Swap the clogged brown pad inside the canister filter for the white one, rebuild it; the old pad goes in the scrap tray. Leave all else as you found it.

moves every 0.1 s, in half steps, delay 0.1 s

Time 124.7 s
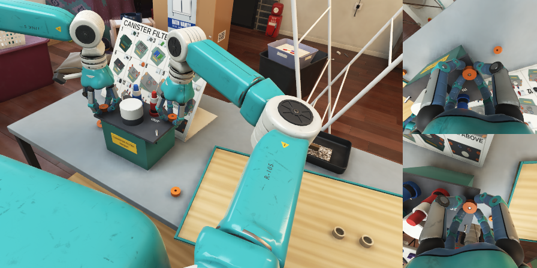C538 R486608398485598509531513406025t500481623i519500623m500520623r481500624e537568336 L436607406500600500405500532023t500517623i519500623m500480623r481500623e368543388

R498496498490572505500t500507497i489500495m500489495r512500495 L500498498498574500500t500494497i491500496m500510496r509500496
R500498498486596507500t500509496i487500494m500487494r514500493 L498498498500598500500t500499500i498500500m500503500r501500500
R500496498483606509500t500507497e500494500 L498496498500606500500i499500500m500501500r501500500
R500496498483608511500m500488495 L498498498500608500500t500497498i495500498m500506497r506500497
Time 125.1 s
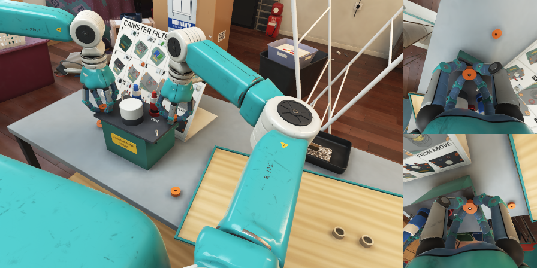C538 R486608398485599509466503406020t500484622i517500622m500518622r483500623e537567336 L436607407500600500446500584022t500517623i518500623m500481624r482500623e367546390

R498496498483608511500 L498498498500610500500t500492496i490500495m500512494r512500494
R498496498483608509500 L498498498498610500500i490500495
R498496498483608509500t500505498e500492500 L498496496500610500500i489500495m500512494r513500494e500508504
R498496498483608511500 L498496496500610500500t500492496m500512494
